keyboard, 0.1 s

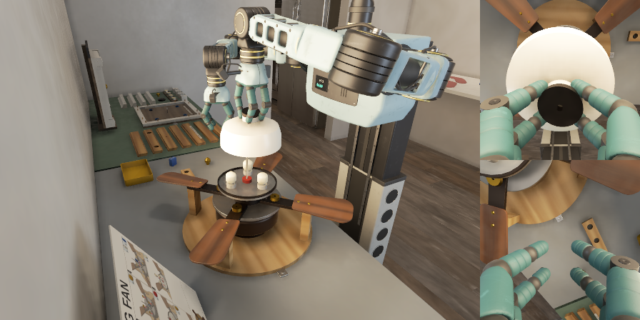R -77 369 988, 0 100 0, -100 0 9, 25, tips 18 -20 131, 19 20 131, -19 20 131, -19 -20 131. L 27 262 774, 0 100 0, -42 0 91, 24, tips 20 19 130, 19 -21 131, -19 -18 130, -19 17 130. Base. Camera 631, 0 46 89, 100 1 0

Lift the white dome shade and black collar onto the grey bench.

R> d11 r3 s24 L> d12 f13 s19 x15
